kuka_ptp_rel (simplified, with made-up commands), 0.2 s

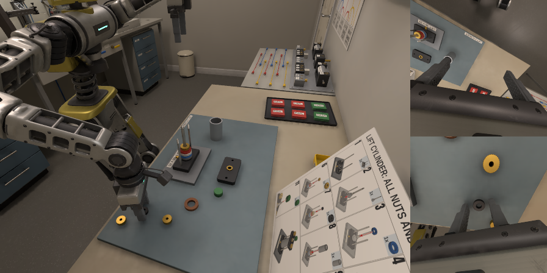R joints 60 87 -87 93 -93 63 -1, 340 -508 29, 0 0 -100, 13 -99 0, 40. L joints 113 8 -84 82 -69 102 -102, 403 -26 359, 0 0 -100, 0 100 0, 110. Torso joints 432. Base. Camera 553 -843 526, -8 80 -60, 100 7 -5

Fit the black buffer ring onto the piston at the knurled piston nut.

R: PTP_REL {A1 -0.11, A2 -0.32, A3 -0.06, A4 -0.35, A5 -0.02, A6 -0.17, A7 -0.03}
L: PTP_REL {A1 -0.01, A2 -0.02, A3 -0.01, A4 -0.05, A5 -0.01, A6 0.00, A7 -0.03}
